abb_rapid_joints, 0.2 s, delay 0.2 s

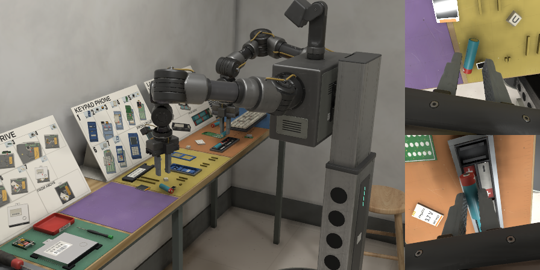R joints 101 15 -112 106 -69 6 83, 487 -115 59, 0 0 -100, -99 -10 0, 17. L joints 115 61 -128 120 -71 3 128, 417 422 71, 0 0 -100, -30 -95 0, 30. Torso joints 678. Base. Camera -670 1820 811, 52 -79 -32, -83 -55 1
T_ROB_R: MoveAbsJ [101.4,15.2,-111.8,105.6,-69.1,5.6,83.4], vmax, fine, tool0;
T_ROB_R: g_MoveTo 16.8;
T_ROB_L: MoveAbsJ [115.5,61.4,-127.9,120.4,-71.0,2.8,128.1], vmax, fine, tool0;
T_ROB_L: g_MoveTo 29.8;
Set_torso [678.3];
Set_base [0.0,0.0,0.0];

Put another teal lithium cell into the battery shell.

T_ROB_R: MoveAbsJ [101.3,15.0,-111.7,105.5,-69.1,5.6,83.4], vmax, fine, tool0;
T_ROB_R: g_MoveTo 10.9;
Set_base [-0.1,0.0,0.0];
